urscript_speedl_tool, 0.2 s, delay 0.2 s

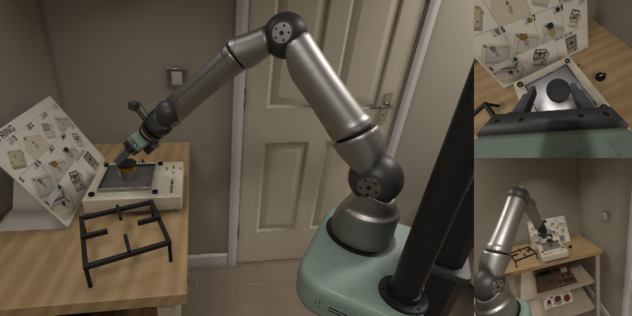R -325 430 848, -68 70 22, 30 -1 95, 69. Base. Camera 582, 2 45 89, 100 -4 0

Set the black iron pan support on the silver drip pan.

speedl(in_tool([-0.050, -0.171, -0.084, 0.40, -0.29, -0.43]), a=5)
rq_move(181)
set_base([0.000, 0.000, 0.00])
